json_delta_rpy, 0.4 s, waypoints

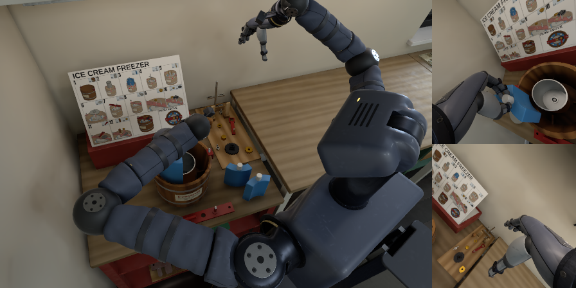R 585 -222 533, 0 0 -100, 100 0 0, 96, tips 15 -12 123, 21 106 124, 4 106 125, -13 107 122, -28 104 102. L 514 170 319, -1 10 -100, -93 -37 -3, 14, tips 15 -32 124, 24 -62 125, 6 -60 125, -10 -43 56, -22 -42 51. Base. Camera 11 409 1063, 47 -41 -78, -60 -80 6

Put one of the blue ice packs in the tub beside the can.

{"right": {"position": {"x": -0.4, "y": -0.4, "z": 0.1}}, "left": {"position": {"x": 1.5, "y": -3.1, "z": -99.9}, "rotation": {"roll": -0.4, "pitch": -0.3, "yaw": 0.0}, "grip": 0.00, "thumb": {"thumb_x": 0.8, "thumb_y": -14.5, "thumb_z": -4.8}, "index": {"index_x": -0.7, "index_y": 6.9, "index_z": -2.2}, "middle": {"middle_x": -0.3, "middle_y": 7.8, "middle_z": -3.7}, "ring": {"ring_x": -0.9, "ring_y": 0.2, "ring_z": 0.1}, "little": {"little_x": 0.3, "little_y": 0.0, "little_z": 0.0}}}
